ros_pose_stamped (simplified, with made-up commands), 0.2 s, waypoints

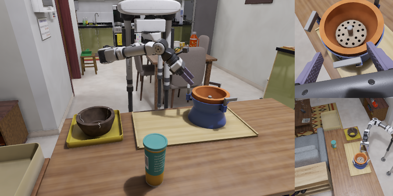R 716 130 213, 26 67 -69, 93 -36 1, 85. Camera 1551 -208 533, -89 12 -44, 14 99 0
pose: {position: {x: 0.7164, y: 0.1296, z: 0.2132}, orientation: {x: -0.757, y: -0.523, z: -0.324, w: 0.219}}
gripper: {position: 0.0853}

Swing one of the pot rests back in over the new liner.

pose: {position: {x: 0.7127, y: 0.1240, z: 0.2133}, orientation: {x: -0.750, y: -0.530, z: -0.326, w: 0.223}}
